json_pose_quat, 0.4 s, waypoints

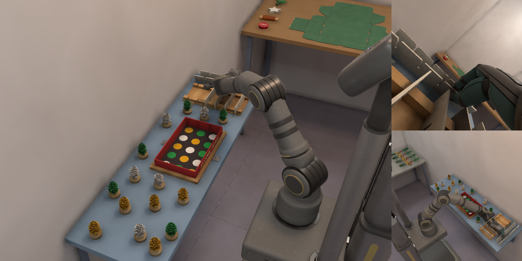R 437 -450 30, 1 -50 -87, 2 -87 50, 0, tips 13 34 104, 17 44 106, 3 45 105. Base. Camera 13 876 966, 31 -69 -65, -91 -41 0
{"arm": {"position": [0.437, -0.450, 0.030], "rotation": [0.257, 0.966, 0.012, 0.004], "gripper": 0.000, "thumb": [0.013, 0.034, 0.104], "index": [0.017, 0.044, 0.106], "middle": [0.003, 0.045, 0.105]}, "base": [0.000, 0.000, 0.000]}

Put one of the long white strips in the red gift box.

{"arm": {"position": [0.439, -0.438, 0.086], "thumb": [0.014, 0.046, 0.099], "index": [0.017, 0.034, 0.102], "middle": [0.004, 0.041, 0.103]}}
